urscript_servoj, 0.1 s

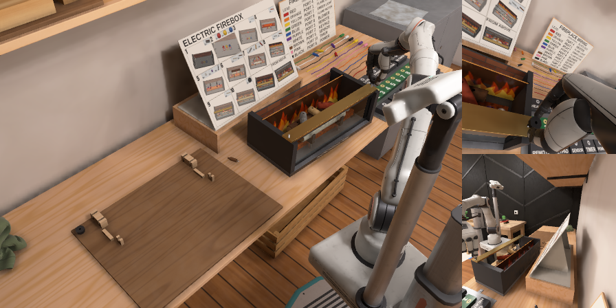R joints 50 20 79 10 63 -65, 561 -439 214, 0 1 -100, 98 -22 0, 11, tips 21 43 177, 22 87 178, 10 64 89, -14 60 80, -31 60 72. Torso joints 411. Base. Camera -391 853 1199, 62 -40 -68, -54 -84 0
servoj([0.8690, 0.3408, 1.3848, 0.1759, 1.1001, -1.1334])
rq_move(234)
set_thumb([0.021, 0.043, 0.177])
set_index([0.022, 0.087, 0.178])
set_middle([0.010, 0.064, 0.089])
set_ring([-0.014, 0.060, 0.080])
set_little([-0.031, 0.060, 0.072])
set_torso([0.411])
set_base([0.000, 0.000, 0.0000])

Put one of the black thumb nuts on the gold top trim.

servoj([0.8688, 0.3351, 1.3929, 0.1770, 1.0975, -1.1333])
rq_move(255)
set_thumb([0.022, 0.053, 0.174])
set_index([0.023, 0.078, 0.176])
set_middle([0.009, 0.064, 0.089])
set_ring([-0.015, 0.060, 0.080])
set_base([0.000, 0.000, 0.0001])
